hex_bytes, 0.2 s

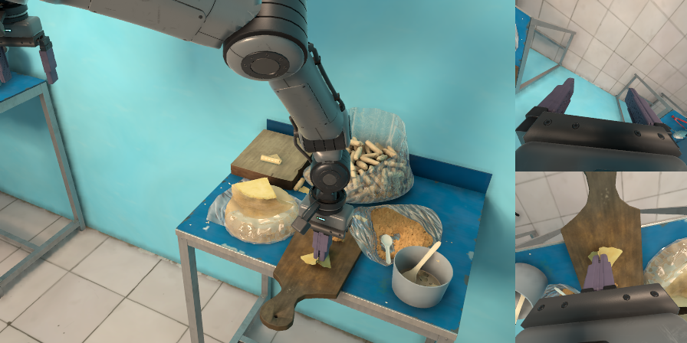R 130 683 698, 0 100 0, -88 0 47, 2. L -493 410 953, 0 100 0, -100 0 8, 94. Base. Camera 1470, 0 57 82, 100 0 0

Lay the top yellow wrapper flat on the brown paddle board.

8047FE885800800800FFF800800800800800800000800800800
